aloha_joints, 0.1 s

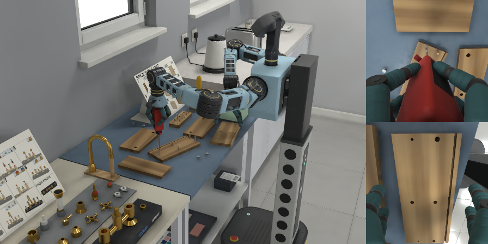R joints 98 17 -106 131 -93 75 104, 252 -11 887, 0 0 -100, -99 -14 0, 112, tips 19 -66 131, 19 66 131, -19 66 131, -19 -66 131. L joints 124 77 -114 101 -80 96 23, 439 398 1021, 1 -3 -100, 100 0 1, 15, tips 21 16 129, 19 -16 129, -19 -16 129, -19 19 130. Torso joints 671. Base. Camera -466 1940 1869, 41 -81 -43, -89 -45 0
[2.156, 1.350, -1.982, 1.771, -1.394, 1.681, 0.406, 0.14, 0.021, 0.016, 0.129, 0.019, -0.016, 0.129, -0.019, -0.016, 0.129, -0.019, 0.019, 0.130, 1.710, 0.305, -1.851, 2.282, -1.625, 1.303, 1.823, 1.00, 0.019, -0.066, 0.131, 0.019, 0.066, 0.131, -0.019, 0.066, 0.131, -0.019, -0.066, 0.131, 0.671, 0.000, 0.000, 0.000]

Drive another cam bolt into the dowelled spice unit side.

[2.148, 1.346, -1.989, 1.768, -1.399, 1.674, 0.405, 0.00, 0.019, -0.008, 0.116, 0.019, 0.021, 0.105, -0.019, 0.021, 0.104, -0.018, -0.021, 0.104, 1.711, 0.304, -1.849, 2.279, -1.621, 1.304, 1.820, 1.00, 0.019, -0.066, 0.131, 0.019, 0.066, 0.131, -0.019, 0.065, 0.131, -0.019, -0.066, 0.131, 0.670, 0.000, 0.000, 0.000]
